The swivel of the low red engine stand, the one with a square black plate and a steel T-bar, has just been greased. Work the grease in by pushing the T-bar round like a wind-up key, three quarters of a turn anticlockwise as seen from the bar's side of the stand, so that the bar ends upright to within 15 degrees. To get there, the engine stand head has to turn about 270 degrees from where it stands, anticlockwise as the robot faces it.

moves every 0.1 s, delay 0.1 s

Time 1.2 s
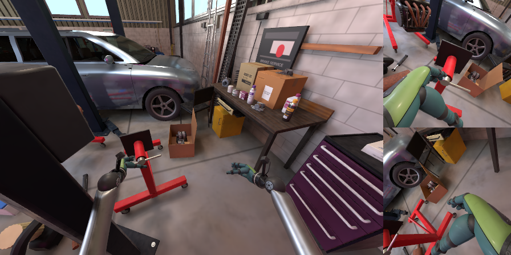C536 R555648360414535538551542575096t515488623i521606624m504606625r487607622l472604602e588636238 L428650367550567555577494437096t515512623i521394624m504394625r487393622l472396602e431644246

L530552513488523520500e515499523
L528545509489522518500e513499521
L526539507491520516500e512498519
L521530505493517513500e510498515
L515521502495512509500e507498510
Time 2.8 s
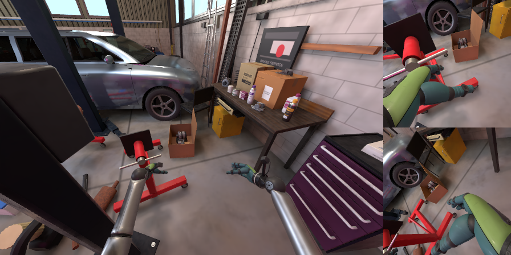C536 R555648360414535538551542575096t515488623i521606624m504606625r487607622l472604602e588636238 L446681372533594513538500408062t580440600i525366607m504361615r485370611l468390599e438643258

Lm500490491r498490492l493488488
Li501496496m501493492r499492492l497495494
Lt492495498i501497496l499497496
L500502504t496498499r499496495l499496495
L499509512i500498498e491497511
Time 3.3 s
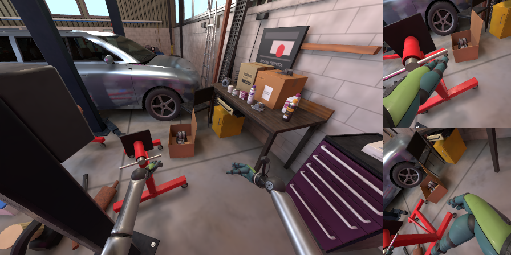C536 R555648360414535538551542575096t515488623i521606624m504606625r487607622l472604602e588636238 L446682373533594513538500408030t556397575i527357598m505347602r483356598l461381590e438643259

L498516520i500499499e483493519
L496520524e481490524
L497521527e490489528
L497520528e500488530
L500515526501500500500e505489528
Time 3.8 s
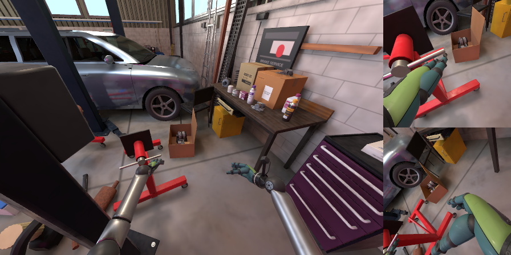C536 R555648360414535538551542575096t515488623i521606624m504606625r487607622l472604602e588636238 L445691385533593513538499407030t555396574i527356597m505347602r482355597l461379588e432639270

L502505522502500500500
L504494517503500500500
L506484514504499498500m500499500
L507474515505498496500m501498498e496497505
L509465519506497495500i503496495m503497497e493495507
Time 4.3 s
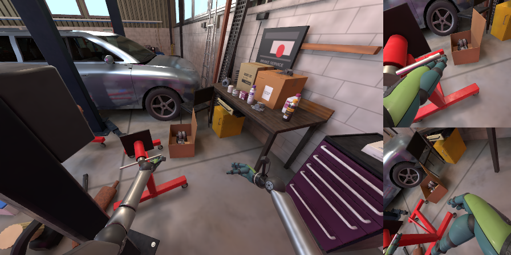C536 R555648360414535538551542575096t515488623i521606624m504606625r487607622l472604602e588636238 L448691394537592517540501408027t555397574i523361602m502349605r482355597l461379588e434635279

L506461520506498496500i505494493m503497496
L499459518506501500500i504495493m503495494
L491460513506503506500i502498497m502495494r501500500
L481460505505505513500i500501501m502497496e490499499
L473465497504504517500i499501502m500501500r502496496
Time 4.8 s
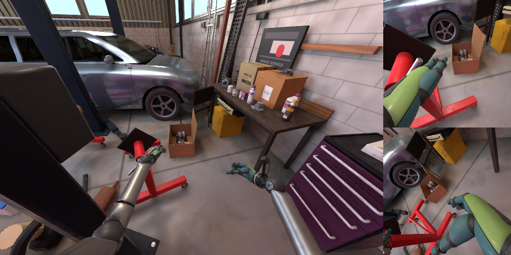C536 R555648360414535538550542575096t515488623i521606624m504606625r487607622l472604602e588636238 L449675400536590524540509409032t555397574i528355595m505345600r482359601l461379588e432633281

L467472492502500518500m499502502
L463477492500495517500r500498498l498495494
L462484491498490515500r499500500l496494492
R500500500 L462491490497487513500l495494491
L463498488495486511500l494495492
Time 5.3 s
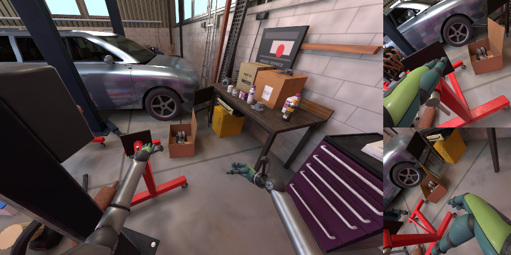C536 R555648360414535538550542575096t515488623i521606624m504606625r487607622l472604602e588636238 L430666395504597525545520413030t555397574i527356597m505347602r482355597l464380589e428635277

L464504486494486510500l494495492
L464508484493487509500l494496492
L464513480492488508500l493497493
L464518477492491507500l491499494
L466521474491495506500l492500496
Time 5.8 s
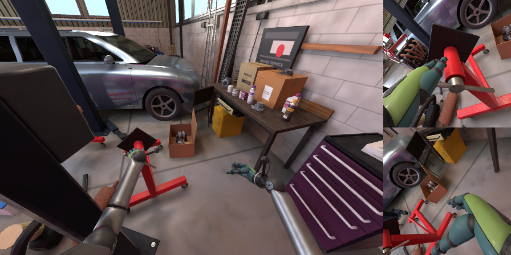C536 R555648360414535538550542575096t515488623i521606624m504606625r487607622l472604602e588636238 L412671386484598510557518420030t555397574i527356597m505347602r482355597l464374581e426635276

L468523471491496504500l492501497
L469525470491497503500l492502500
L473529470491497502500l492504504
L481533474492497501500l492505507
L489539481493498499500r497503504l502502506
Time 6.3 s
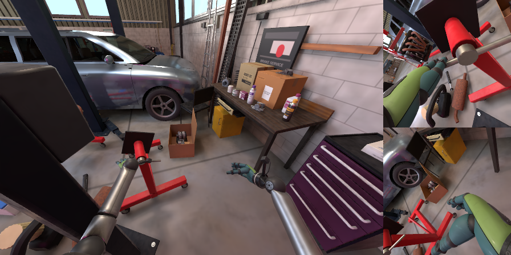C536 R555648360414535538551542575096t515488623i521606624m504606625r487607622l472604602e588636238 L398683374476597494556509417030t556396572i528355596m505346601r485351592l455375579e420635271

L498544487493499498500t502501502i499500499r496504505l504502505
L506549492493500497500t499503507r498503504l505501503
L512551496492502497500i499502501r499502502l503501502
R499500501 L517548498491506498500t503506512r500501500
L520539501491510499500t510509511i500501501r501499499
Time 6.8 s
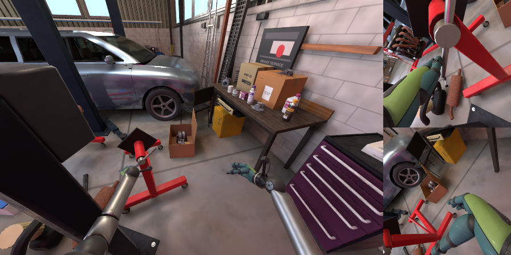C535 R555648360414535538551542575096t515488623i521606624m504606625r487607622l472604602e588636238 L401702372480598491553503415025t543391571i527357596m505347602r482356598l460377585e423636273

L517526504494514499500t511507507i500500501
L513519506496518500500t514507505i500501501
L507512504497519500500t503501499i501500500
L510512503497519500500t501499498i507501502
L510511504496518500500t500498497i510501502
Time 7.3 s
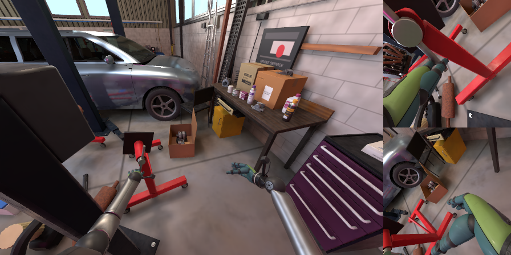C535 R555648360414535538551542575096t515488623i521606624m504606625r487607622l472604602e588636238 L405710375479597493529499404032t555398578i518356595m504347602r483355597l460377585e422634275

L509509502497515500500t500498497i511501503
L507506501498510501500i512502503
L506503500498505501500t501500499i512502503
Li513501501
Lt499500500i513501501
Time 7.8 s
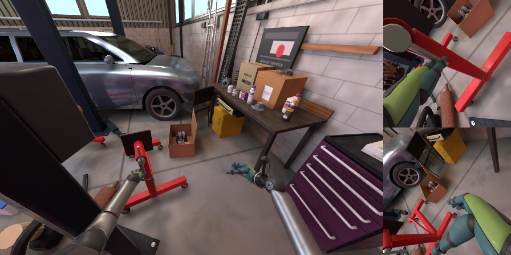C536 R555648360414535538551542575096t515488623i521606624m504606625r487607622l472604602e588636238 L407713376478597495515498401030t556396574i521356596m504347602r483355597l460377585e420633276

Lt499500500i513502501
hold
L507498496498501501500i512502501
L508490489499497501500i513501501
L513480483500493499500i512500500
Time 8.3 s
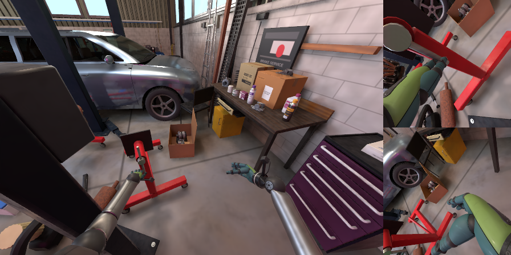C536 R555648360414535538551542575096t515488623i521606624m504606625r487607622l472604602e588636238 L407711373478597493519497402029t555396574i528359599m504347602r483355597l460377585e420634273

L518471480502492498500i509499498e498511471
R501501500 L521465478503494496500i507500499
L521462474503497495500i503498496
L516462470503501493500i494496496
L512461466503504492500i493496496
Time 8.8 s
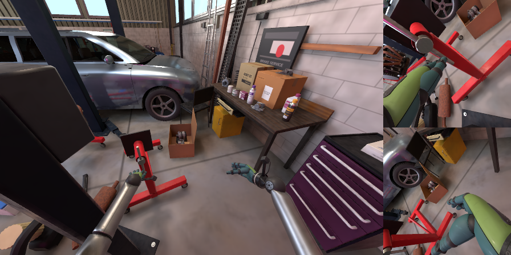C536 R555648360414535538550542575096t515488623i521606624m504606625r487607622l472604602e588636238 L416695362486599496529500404028t555396574i537359600m504347602r483355597l460377585e419639259

L510460465503504492500i492497497
L512461466503501491500
R500500500 L513465469503499491500
L513472475502498493500
L510480483501497495500i500499498
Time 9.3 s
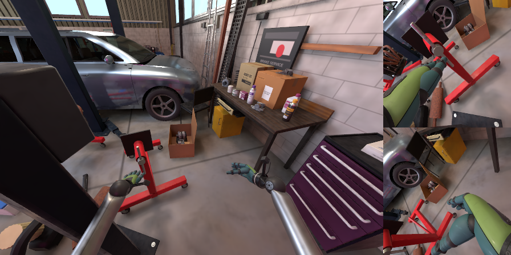C536 R555648360414535538550542575096t515488623i521606624m504606625r487607622l472604602e588636238 L424673344502600504527503404029t555396574i527358599m504347602r483355597l460377585e413639236

L504491493
Li500498497
Li500497497
hold
Li500497497
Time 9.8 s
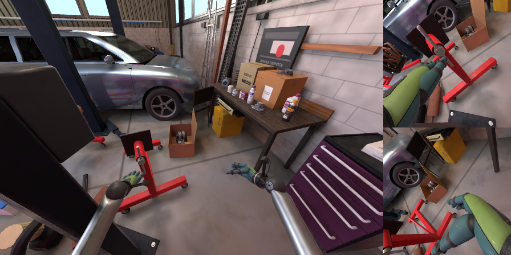C536 R555648360414535538551542575096t515488623i521606624m504606625r487607622l472604602e588636238 L425671343504600504529503404030t555396574i527357598m504347602r483355597l460377585e413639235

Li500498497
hold
hold
Li500499498
Li500499498
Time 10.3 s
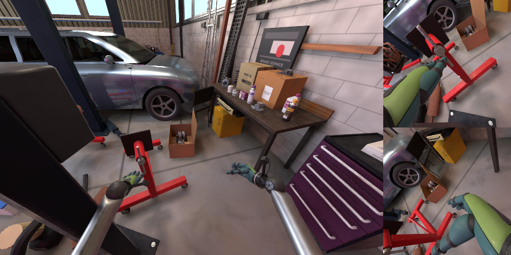C536 R555648360414535538551542575096t515488623i521606624m504606625r487607622l472604602e588636238 L425671343504600504529503404029t555396574i527357598m504347602r483355597l460377585e413639235

Li500499498
hold
hold
hold
hold
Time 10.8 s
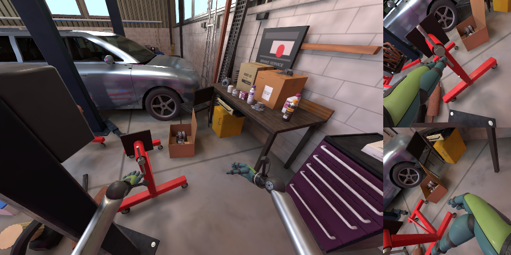C536 R555648360414535538551542575096t515488623i521606624m504606625r487607622l472604602e588636238 L425671343504600504529503404029t555396574i526359600m504347602r483355597l460377585e413639235

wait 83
Li500498497
hold
hold
hold
hold
hold
hold
hold
hold
hold
hold
hold
hold
hold
hold
hold
hold
hold
hold
hold
hold
hold
hold
hold
hold
hold
hold
hold
hold
hold
hold
hold
hold
hold
hold
hold
hold
hold
hold
hold
hold
hold
hold
hold
hold
hold
hold
hold
hold
hold
hold
hold
hold
hold
hold
hold
done
